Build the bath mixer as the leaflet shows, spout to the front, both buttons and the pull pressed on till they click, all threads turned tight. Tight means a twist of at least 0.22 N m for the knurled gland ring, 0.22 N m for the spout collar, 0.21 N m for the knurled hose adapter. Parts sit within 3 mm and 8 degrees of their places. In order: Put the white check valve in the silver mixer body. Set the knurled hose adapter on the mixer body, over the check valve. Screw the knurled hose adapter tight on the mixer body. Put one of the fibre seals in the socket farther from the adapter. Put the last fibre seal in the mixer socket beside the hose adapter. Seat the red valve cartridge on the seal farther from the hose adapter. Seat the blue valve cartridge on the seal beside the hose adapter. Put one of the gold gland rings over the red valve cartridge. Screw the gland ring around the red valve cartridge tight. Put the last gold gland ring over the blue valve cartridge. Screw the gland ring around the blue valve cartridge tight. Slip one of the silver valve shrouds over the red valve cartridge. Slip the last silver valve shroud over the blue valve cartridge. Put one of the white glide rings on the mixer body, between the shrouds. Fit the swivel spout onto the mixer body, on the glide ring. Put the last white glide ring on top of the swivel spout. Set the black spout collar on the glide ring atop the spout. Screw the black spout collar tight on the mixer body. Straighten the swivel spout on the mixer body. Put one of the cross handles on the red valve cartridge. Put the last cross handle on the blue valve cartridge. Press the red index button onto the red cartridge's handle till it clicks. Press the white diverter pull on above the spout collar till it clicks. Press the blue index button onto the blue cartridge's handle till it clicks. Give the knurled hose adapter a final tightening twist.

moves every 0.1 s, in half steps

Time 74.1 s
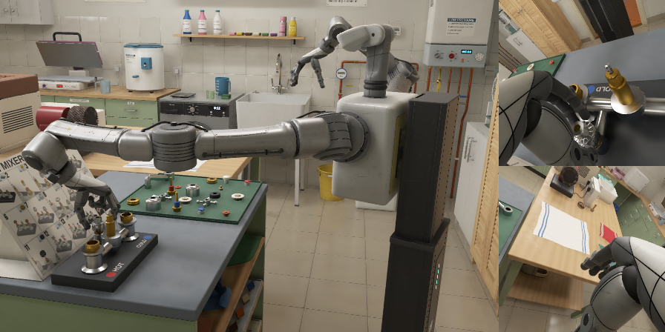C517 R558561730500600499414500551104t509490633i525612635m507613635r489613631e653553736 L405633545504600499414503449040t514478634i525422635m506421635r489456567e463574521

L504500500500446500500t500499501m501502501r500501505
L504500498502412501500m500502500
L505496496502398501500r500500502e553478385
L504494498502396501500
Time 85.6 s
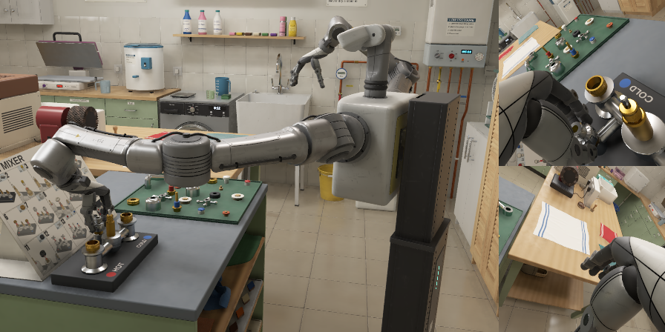C517 R558561730500600499414500551104t509490633i525612635m507613635r489613631e653553735 L406634545505600501463503407027t515473634i526432635m506427635r489454560e473575498

Lt499504499i499492499m500493500r500501503
Lt499504499i500490499r500501506
Li500492500m500497501r500501506
Lt500501501i500497501m500500501r500501506
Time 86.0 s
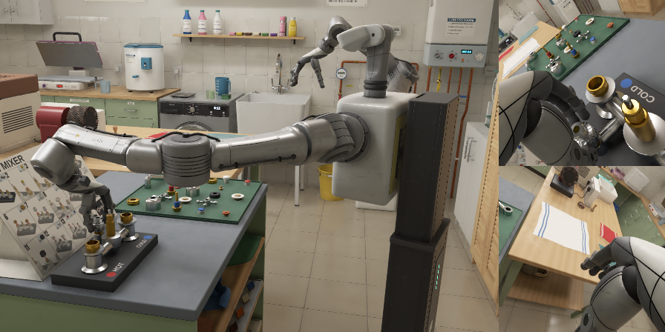C517 R558561730500600499414500551104t509490633i525612635m507613635r489613631e653553735 L406634545505600502463503407039t514477633i525422635m506421635r489455566e473575498

Lt500499501i500501501m500502501r500501505
Lm500502500r500501504
hold
hold
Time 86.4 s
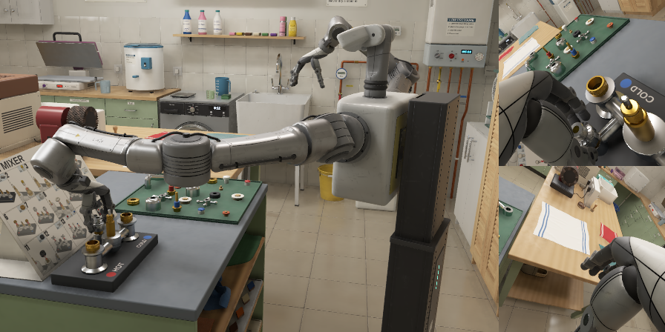C517 R558561730500600499414500551104t509490633i525612635m507613635r489613631e653553736 L406634545505600502463503407037t514476634i525423636m506423636r489456571e473575498

L502498501499464502500
L502498501499428502500
L505496499502414501500e556454426
L505496499503412502500
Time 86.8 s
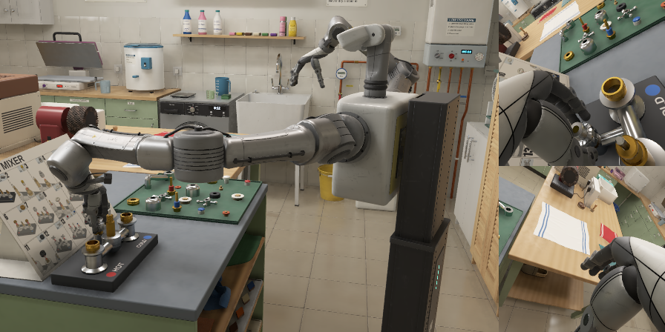C517 R558561730500600499414500551104t509490633i525612635m507613635r489613631e653553736 L406634545503600502512502401037t514476634i525423636m506423635r489456571e481569487

L503498499502410501500
L502500501502412501500
L501498503501420503500
L503496502501428503500
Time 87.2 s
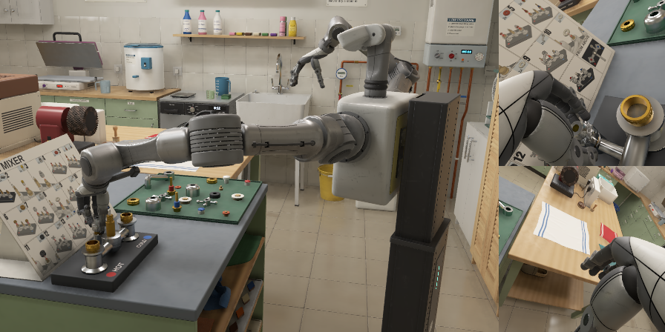C517 R558561730500600499414501551104t509490633i525612635m507613635r489613631e653553736 L405634545501600503567501426037t514476634i525423636m506423635r489456571e490559478

L504494505503440502500
L504496505503458502500
L503498502501476503500
L501500498501490503500
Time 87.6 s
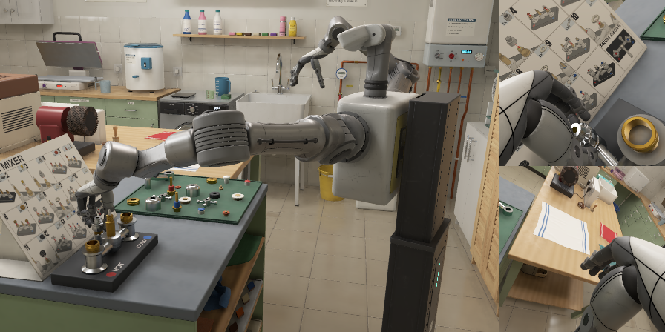C517 R558561730500600499414500551104t509490633i525612635m507613635r489613631e653553736 L406634546499600504585503447037t514476634i525423636m506423635r489456571e493558476

L500498500
hold
hold
Lt501497500i500504500m500503500
Lt501495500i500506500m500505500
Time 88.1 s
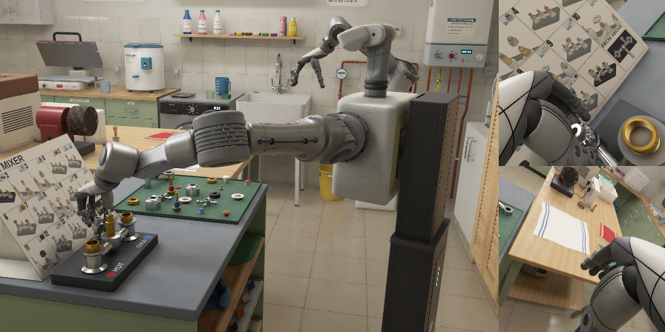C517 R558561730500600499414500551104t509490633i525612635m507613635r489613631e653553736 L405634546499600505585503447034t514475634i525425636m506424635r489456571e493558476

Lt501495500i500506500m500505500
L503498499t500500499i500506500m500505500
Lt500501500i500506500m500505500
Li500506500m500502500
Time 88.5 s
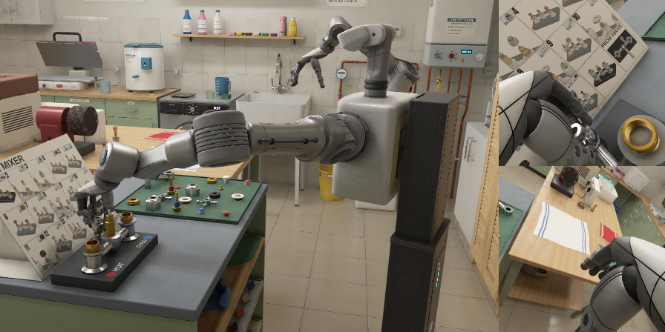C517 R558561730500600499414500551104t509490633i525612635m507613635r489613631e653553736 L405634546499600505585503447028t514475634i525432636m506429636r489456571e493558476

Li500506500m500500499
Lt501493499i500503499m500504499
Lt502478494i499509496m500511496r500500498
Lt503469490i497514494m500515494r500500497
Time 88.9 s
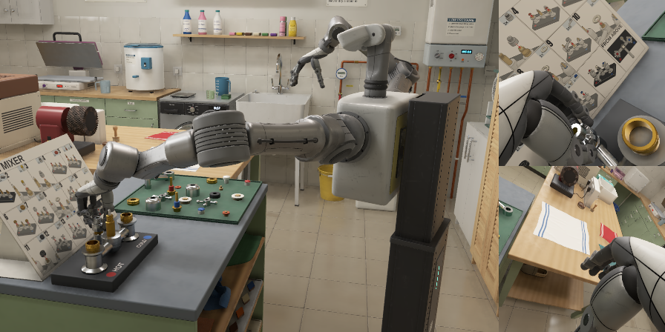C517 R558561730500600499414500551104t509490633i525612635m507613635r489613631e653553736 L405634546499600505585503447023t515472634i526435635m507431635r489456570e493558476

Lt503471491r500500497
Lt503471491i497515495m499516494r500500497
Lt503471491r500500497
Lt503471491r500500497
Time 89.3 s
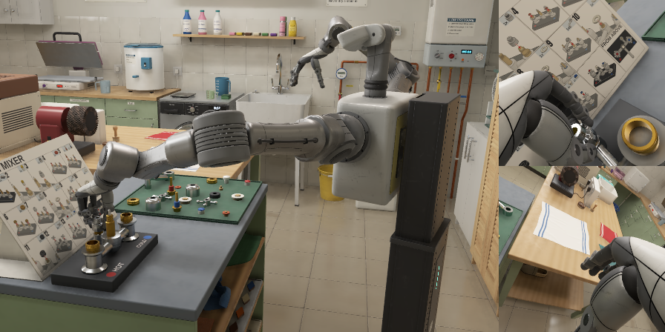C517 R558561730500600499414500551104t509490633i525612635m507613635r489613631e653553736 L405634546499600505585503447022t515472634i525436636m506431636r489456566e493558476

Lt503471490r500499497
L502498497500510500500t503471490r500499497
L502500497498532499500t503471490r500499497
L502498497498542499500t503469489i497516494m500516493
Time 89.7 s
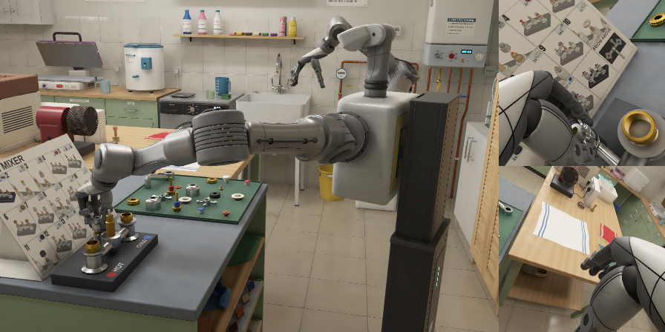C517 R558561730500600499414500551104t509490633i525612635m507613635r489613631e653553736 L405634546500600504576503435022t515472634i525435636m506431636r489455562e492558476

L502498497500536500500t503466487i497518492m500518492r500499498
L501498498500524500500t504462485i497520491m500519491
L501498498500512500500t504461483i497521490m500520490r500499499
Lt504461483i496520491
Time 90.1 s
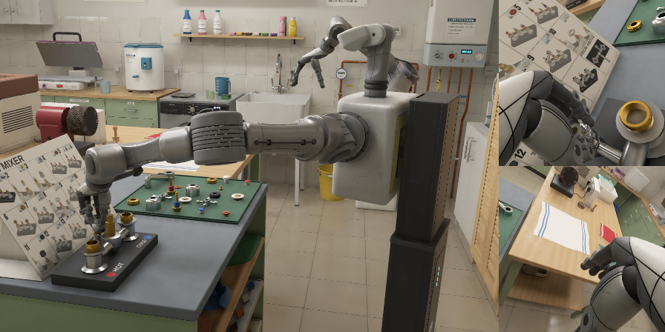C517 R558561730500600499414500551104t509490633i525612635m507613635r489613631e653553736 L406634546500600504566503425021t515471634i527437635m506431636r489454560e491558477

L501498498t504461483i495519492
L501498498500502500500t504461484m500521490
Lt504461484
Lt504461484
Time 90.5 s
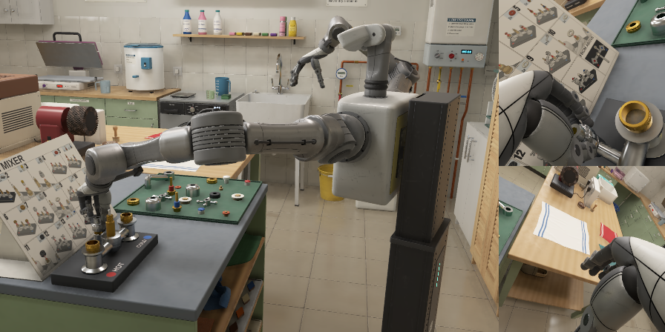C517 R558561730500600499414500551104t509490633i525612635m507613635r489613631e653553736 L406634546500600505566503425021t515471634i526437635m507431636r489454560e491558477

L499498497500508500500t504461483
L500498496500522500500t504461483
L499498497500530500500t504461483
L499498497500530500500t504462484
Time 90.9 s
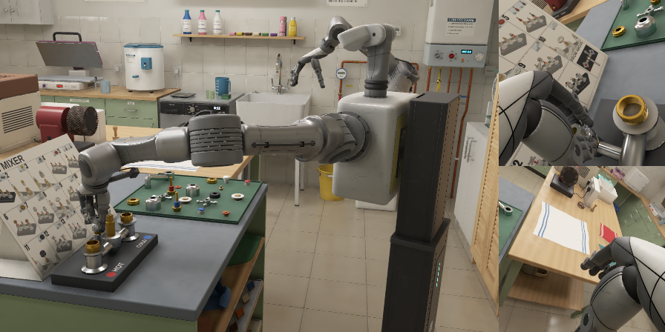C517 R558561730500600499414500551104t509490633i525612635m507613635r489613631e653553736 L406634546501600504554503416021t515471634i525437635m508431635r489454560e490559478

L499498497500524500500t504462484
Lt504462484i497518492
Lt503462484
Lt503462484
Lt503462484i496517493
Lt501478493i498509497m499512495
Lt500498500i500501500m500501500
